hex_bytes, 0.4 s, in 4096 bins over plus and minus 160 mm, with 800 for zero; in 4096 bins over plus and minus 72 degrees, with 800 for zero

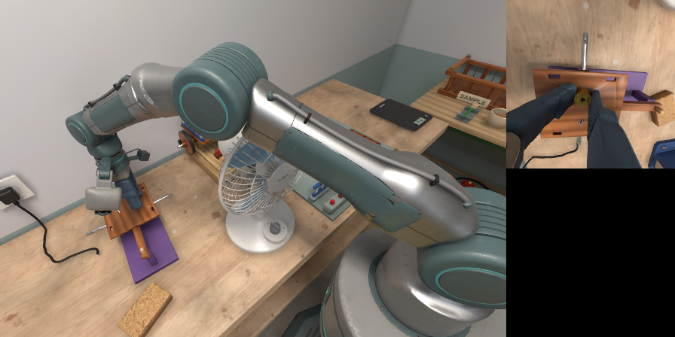R -356 553 436, 5 99 -11, 36 -13 -92, 25. Base. Camera 658, -3 70 71, 100 4 0

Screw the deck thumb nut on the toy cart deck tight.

7957D37F2801754D7EC95800800800
